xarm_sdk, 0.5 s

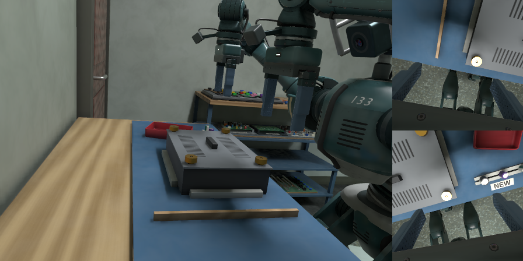R 397 -147 192, 0 0 -100, -7 -100 0, 104. L 381 167 184, 0 0 -100, 0 -100 0, 106. Base. Camera 648 643 272, -22 -94 -24, -97 20 10
right.set_servo_cartesian([397.4, -146.9, 192.4, 180.0, 0.0, -3.7])
right.set_gripper_position(803)
left.set_servo_cartesian([380.6, 166.8, 183.9, -179.9, 0.0, 0.0])
left.set_gripper_position(817)
base.move(0.0, 0.0, 0.0)

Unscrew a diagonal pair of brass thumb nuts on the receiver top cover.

right.set_servo_cartesian([431.0, -138.1, 191.5, 179.4, 0.1, -57.2])
right.set_gripper_position(320)
left.set_servo_cartesian([380.9, 153.3, 183.9, -179.6, 0.2, -2.6])
left.set_gripper_position(334)
base.move(0.1, 0.0, 0.0)
